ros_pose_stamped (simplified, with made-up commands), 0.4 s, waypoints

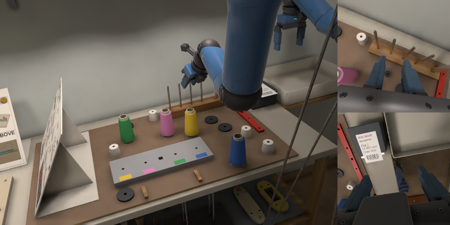R 577 -251 272, 0 0 -100, 0 -100 0, 94. L 619 172 185, 63 15 -76, 23 -97 0, 33. Base. Camera -410 529 694, 84 -21 -51, -30 -95 -10
right_pose: {position: {x: 0.5772, y: -0.2510, z: 0.2716}, orientation: {x: -1.000, y: 0.000, z: 0.000, w: 0.000}}
right_gripper: {position: 0.0940}
left_pose: {position: {x: 0.6186, y: 0.1719, z: 0.1853}, orientation: {x: -0.933, y: -0.107, z: -0.341, w: 0.039}}
left_gripper: {position: 0.0330}
base: {forward: 0.0000, left: 0.0000, turn_left: 0.000}

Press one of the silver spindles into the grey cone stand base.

right_pose: {position: {x: 0.5776, y: -0.2510, z: 0.2714}, orientation: {x: -1.000, y: 0.000, z: 0.000, w: 0.000}}
left_pose: {position: {x: 0.6618, y: 0.1394, z: 0.1103}, orientation: {x: -0.936, y: -0.085, z: -0.341, w: 0.032}}
base: {forward: -0.0002, left: 0.0004, turn_left: 0.000}
